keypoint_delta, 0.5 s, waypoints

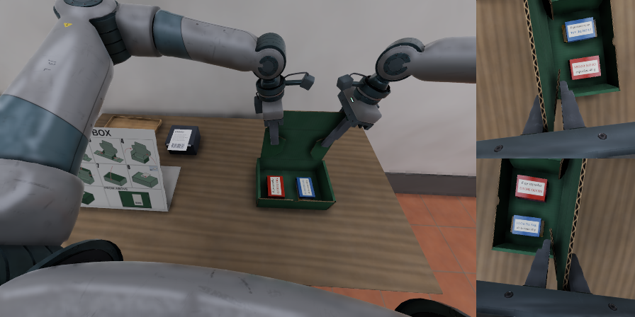R 281 438 386, -21 98 0, 5 1 100, 18. L 118 438 394, 21 98 -1, -5 0 -100, 15. Base. Head 9 54. Camera 640, 0 81 58, 100 0 0

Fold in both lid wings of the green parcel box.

R519500481496500428503500573 L479500483497500426504500575 B500500500 E500500
